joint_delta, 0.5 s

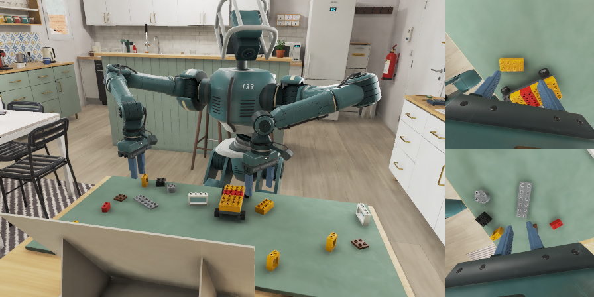R joints 109 39 -114 96 -76 77 -39, 487 -186 108, 0 0 -100, 100 3 0, 29. L joints 116 48 -122 118 -79 73 125, 398 205 97, 0 1 -100, 88 -47 -1, 77. Torso joints 351. Base. Camera 1196 424 546, -86 -37 -36, -40 92 1

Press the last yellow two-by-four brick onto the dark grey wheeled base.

R500500500501499500501500 L478541465539444472636500 B500500500
